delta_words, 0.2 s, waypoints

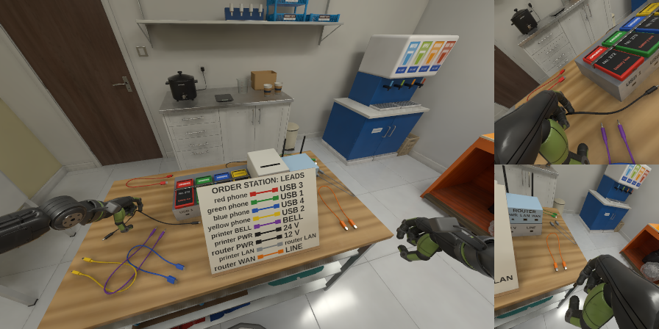R 392 430 202, -24 96 13, 49 1 87, 10, tips 18 29 107, 17 65 108, 6 44 74, -10 40 66, -21 39 59. L -406 537 344, 17 99 -1, 2 -1 -100, 35, tips 15 -12 111, 15 -82 112, 7 -43 75, -10 -40 66, -21 -39 59. Base. Head 4 39. Camera 630, 0 63 78, 100 0 0

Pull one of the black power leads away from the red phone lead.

R right 0 tipaway 0 close 1t500500500i500500500m500500500r500501500l500500500 L right 1 down 22 near 9t500500500i500500500m500500500r500500499l500500500 B500500500
